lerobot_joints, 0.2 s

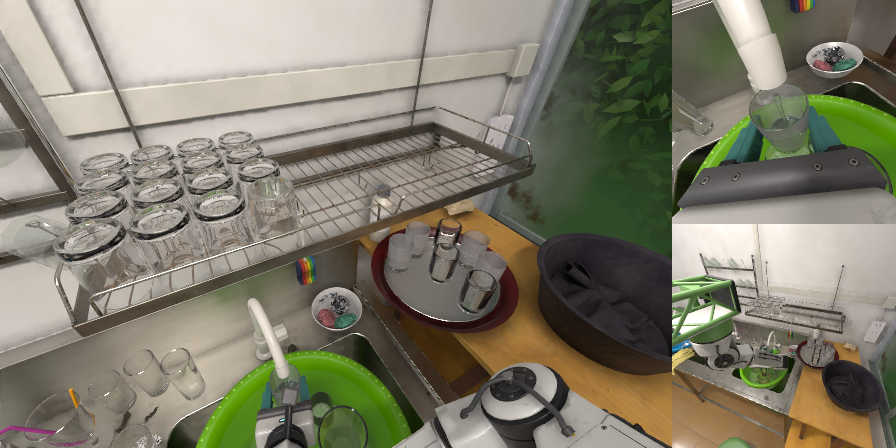R joints 25 50 -131 93 -18 -85 -60, 802 203 385, 87 -7 -49, -8 -100 0, 60. Torso joints 611. Base. Head -15 38. Camera 526 173 1015, 76 -21 -62, -26 -97 0
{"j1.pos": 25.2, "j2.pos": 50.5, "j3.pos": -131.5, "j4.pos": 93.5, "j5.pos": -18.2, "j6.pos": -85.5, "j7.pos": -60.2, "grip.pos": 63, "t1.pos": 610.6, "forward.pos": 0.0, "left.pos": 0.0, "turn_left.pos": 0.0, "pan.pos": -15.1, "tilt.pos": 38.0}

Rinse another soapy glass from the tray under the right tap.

{"j1.pos": 25.2, "j2.pos": 50.5, "j3.pos": -131.4, "j4.pos": 93.5, "j5.pos": -18.2, "j6.pos": -85.5, "j7.pos": -60.3, "grip.pos": 53, "t1.pos": 610.6, "forward.pos": 0.1, "left.pos": 0.1, "turn_left.pos": 0.0, "pan.pos": -15.1, "tilt.pos": 38.0}
